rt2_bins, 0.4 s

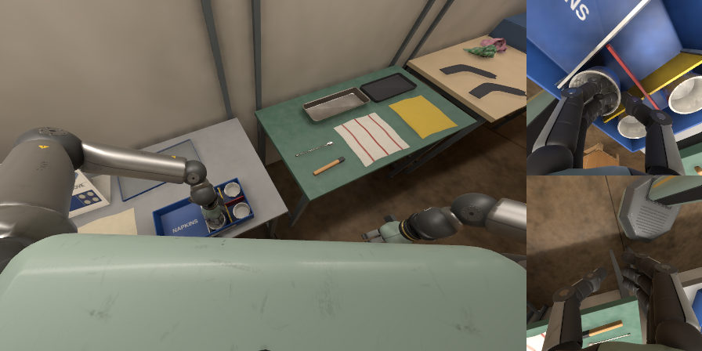R 229 -400 141, -4 14 -99, -33 93 15, 21, tips 0 -20 144, 23 19 146, 0 19 146, -23 19 147. L 330 198 67, 0 0 -100, 95 -30 0, 0, tips 0 16 144, 23 -11 148, 0 -2 144, -23 -15 147. Base. Camera 119 1 823, 47 2 -88, 3 -100 0

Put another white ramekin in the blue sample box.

0 128 128 128 128 128 128 211 128 128 128 128 128 128 128 128 128 128 128 128 128 128 114 128 128 128 255 128 128 128 128 128 128 128 128 128 128 128 128 128 128 128
